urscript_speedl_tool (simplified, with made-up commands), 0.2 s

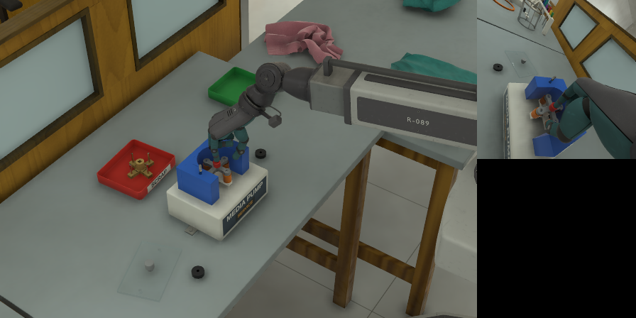R -51 1183 1309, -2 100 0, -98 -2 -18, 12, tips 15 26 122, 15 70 123, 6 36 86, -9 32 78, -19 32 70. Base. Camera 1337, -1 67 74, 100 2 0

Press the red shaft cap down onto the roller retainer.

speedl(in_tool([-0.001, 0.015, -0.043, 0.00, 0.00, 0.00]), a=5)
rq_move(226)
set_thumb([0.000, 0.000, 0.000])
set_index([0.000, 0.000, 0.000])
set_middle([0.000, 0.000, 0.000])
set_ring([0.000, 0.000, 0.000])
set_little([0.000, 0.000, 0.000])
set_base([0.000, 0.000, 0.00])
